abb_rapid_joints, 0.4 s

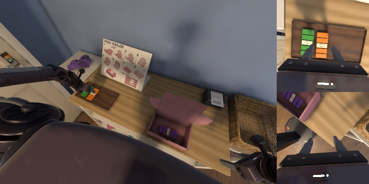R joints 88 105 -102 139 -66 -7 77, 298 -317 174, 17 18 -97, 70 -72 -1, 65. L joints 50 99 -88 99 -32 0 91, 374 544 74, 34 0 -94, 2 -100 0, 57. Torso joints 801. Base. Camera 118 31 701, 51 24 -82, 42 -91 0
T_ROB_R: MoveAbsJ [87.7,105.3,-101.9,139.2,-66.1,-6.9,76.8], vmax, fine, tool0;
T_ROB_R: g_MoveTo 65.5;
T_ROB_L: MoveAbsJ [50.3,98.6,-88.4,98.9,-31.8,-0.4,91.5], vmax, fine, tool0;
T_ROB_L: g_MoveTo 57.0;
Set_torso [800.7];
Set_base [0.0,0.0,0.0];

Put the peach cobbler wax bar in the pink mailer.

T_ROB_R: MoveAbsJ [87.8,105.2,-101.9,139.2,-66.1,-6.9,76.8], vmax, fine, tool0;
T_ROB_L: MoveAbsJ [49.7,97.5,-89.0,98.0,-30.7,-0.6,91.4], vmax, fine, tool0;
Set_base [0.1,0.1,0.0];
